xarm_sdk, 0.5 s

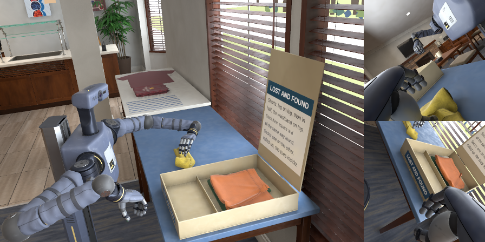R 274 -382 178, 0 0 -100, 61 79 0, 26, tips 15 26 124, 21 67 125, 4 68 125, -12 67 122, -28 70 109. L 463 287 66, -22 -61 -76, 26 72 -65, 59, tips 15 -10 124, 21 -84 125, 4 -84 126, -13 -84 122, -28 -86 109. Base. Camera 525 -1356 938, -3 93 -38, 100 0 -9
right.set_servo_cartesian([273.6, -381.8, 177.6, 179.9, 0.2, 142.5])
right.set_gripper_position(232)
right.move_thumb(15.0, 26.2, 124.2)
right.move_index(20.8, 67.4, 125.4)
right.move_middle(3.5, 67.6, 125.1)
right.move_ring(-12.1, 67.4, 121.8)
right.move_little(-27.8, 69.7, 109.1)
left.set_servo_cartesian([462.6, 286.6, 65.5, -139.8, 0.1, 160.1])
left.set_gripper_position(521)
left.move_thumb(14.8, -9.9, 124.3)
left.move_index(20.9, -83.9, 125.1)
left.move_middle(4.2, -83.5, 125.6)
left.move_ring(-12.7, -83.9, 121.7)
left.move_little(-27.6, -85.5, 109.2)
base.move(0.0, 0.0, 0.0)

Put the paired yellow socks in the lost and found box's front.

right.set_servo_cartesian([273.5, -382.0, 177.6, 179.9, 0.2, 142.5])
right.set_gripper_position(233)
right.move_thumb(14.9, 25.7, 124.2)
right.move_index(20.8, 67.5, 125.4)
right.move_middle(3.6, 68.2, 124.9)
right.move_ring(-12.1, 67.6, 121.8)
right.move_little(-27.8, 69.8, 109.2)
left.set_servo_cartesian([464.4, 291.2, 88.5, -153.8, 0.0, 159.6])
left.set_gripper_position(519)
left.move_thumb(14.9, -9.6, 124.4)
left.move_index(20.9, -82.8, 125.1)
left.move_middle(4.3, -83.6, 125.5)
left.move_ring(-12.7, -83.4, 121.5)
left.move_little(-27.6, -85.1, 109.4)
